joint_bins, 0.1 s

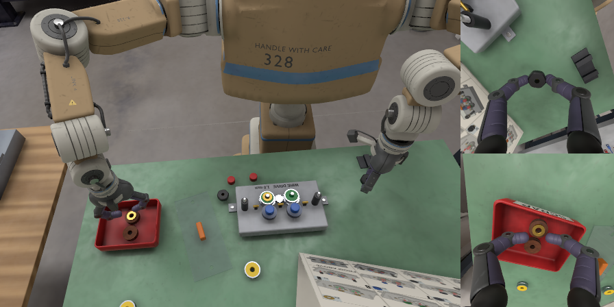R joints 114 51 -131 86 -68 15 13, 411 -448 37, -1 0 -100, -35 94 0, 25, tips 0 -21 130, 0 20 131. L joints 115 18 -109 115 -70 15 157, 341 152 89, 0 0 -100, -88 48 0, 25, tips 0 21 146, 0 -21 147. Torso joints 483. Base. Camera 702 -147 731, -56 -5 -82, -3 100 -5

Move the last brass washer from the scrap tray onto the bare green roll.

128 128 128 129 128 128 129 50 128 128 128 128 128 128 128 128 128 128 128 128 128 21 128 128 128 128 128 128 128 128 128 128
